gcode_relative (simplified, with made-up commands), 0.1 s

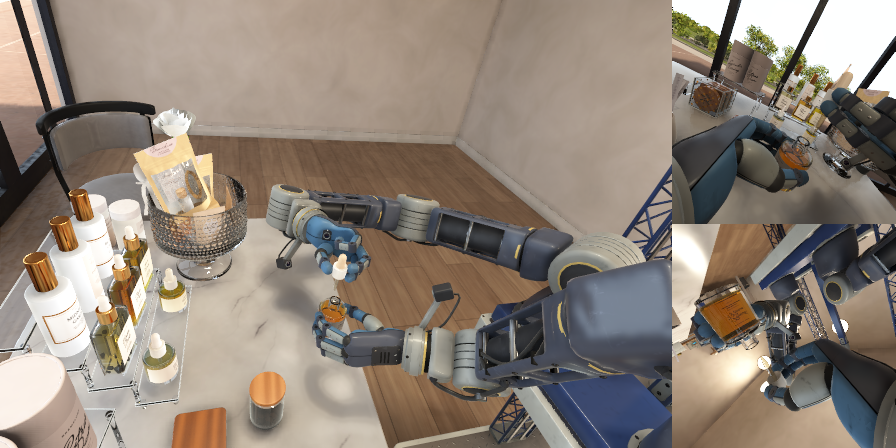R 650 -164 196, 29 94 21, -96 29 0, 17, tips 12 25 104, 20 53 105, 5 54 105, -8 37 47. L 652 -154 112, 40 -89 -21, -91 -41 0, 34, tips 11 -14 105, 18 -60 106, 3 -62 106, -11 -60 102. Camera 790 210 539, -26 -79 -55, -96 23 13

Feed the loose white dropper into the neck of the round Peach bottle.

T1 G91 G1 X0.0 Y-0.7 Z-0.6 A0.0 B0.0 C0.0 S1.8
T2 G91 G1 X0.0 Y-0.6 Z-0.1 A0.0 B0.0 C0.0 S19.4
